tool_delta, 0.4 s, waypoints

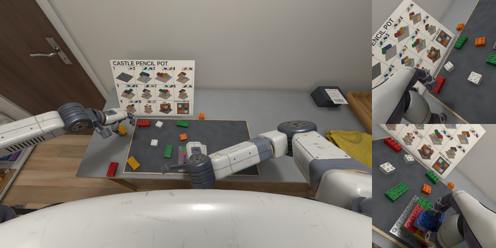R 22 596 202, 0 100 0, -3 0 100, 26, tips 16 26 124, 23 67 126, 6 67 125, -10 42 57, -22 41 52. L -268 555 326, 0 100 0, -55 0 -83, 54, tips 15 -12 125, 24 -81 126, 7 -82 125, -10 -40 66, -21 -39 59. Base. Head -1 58. Camera 695, 0 85 53, 100 0 0

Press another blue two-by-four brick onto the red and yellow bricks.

R510496512500500503485t502523493i499488497m500489496r500500500l500500500 L500499499500500500501t500500500i500500500m500500501r500500500l500500500
